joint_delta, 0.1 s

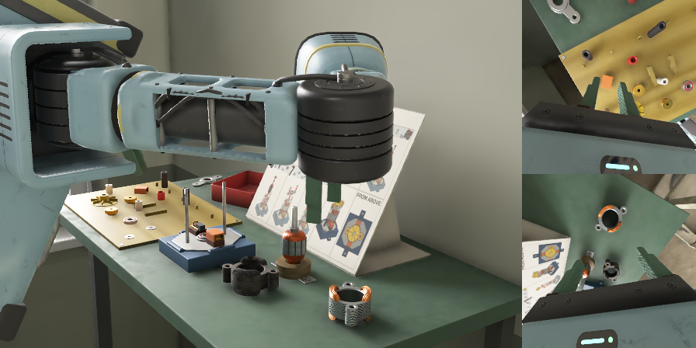R joints 118 69 -84 124 -87 94 -65, 414 -319 160, 0 0 -100, -87 -50 0, 94. L joints 122 76 -110 116 85 -54 -5, 474 347 58, 25 -25 -94, -70 -71 0, 33. Torso joints 381. Base. Camera -297 -1055 500, 60 75 -28, 78 -63 0

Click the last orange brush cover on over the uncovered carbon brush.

L491499498495495511497500 B500500500
